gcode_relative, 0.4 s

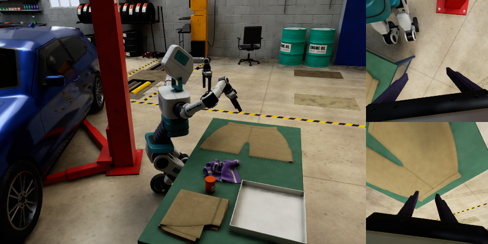R 480 -240 210, 50 0 -87, 0 100 0, 55. L 419 297 207, 0 0 -100, 0 100 0, 128. Base. Camera -409 -2021 1022, 23 88 -42, 97 -26 -3

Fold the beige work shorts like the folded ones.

M100 (base) 23.9 -3.0 -14.0
